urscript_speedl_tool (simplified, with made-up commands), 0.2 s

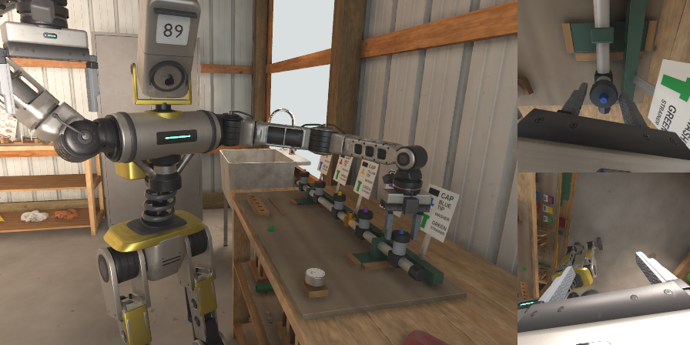R -339 32 578, 0 100 0, -73 0 -69, 110. L 386 365 846, 0 100 0, 100 0 -2, 57. Base. Camera 499, 1 23 97, 100 -2 0

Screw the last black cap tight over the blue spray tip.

right: speedl(in_tool([0.000, 0.000, 0.000, 0.00, 0.00, 0.00]), a=5)
right: rq_move(0)
left: speedl(in_tool([-0.002, 0.000, 0.000, 0.00, 0.00, -0.04]), a=5)
left: rq_move(122)
set_base([0.000, 0.000, 0.00])
